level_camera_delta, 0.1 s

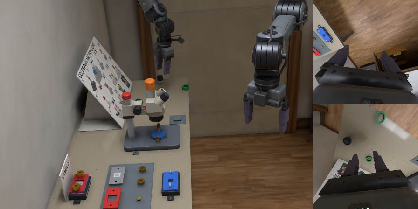R -60 908 1920, -13 99 6, 59 13 -80, 44. L 241 714 1095, 0 100 0, 80 0 -60, 94. Base. Camera 1027, -5 49 87, 100 10 0

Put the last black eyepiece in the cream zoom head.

R489516543496509493500 L500500500500500500500 B500500500
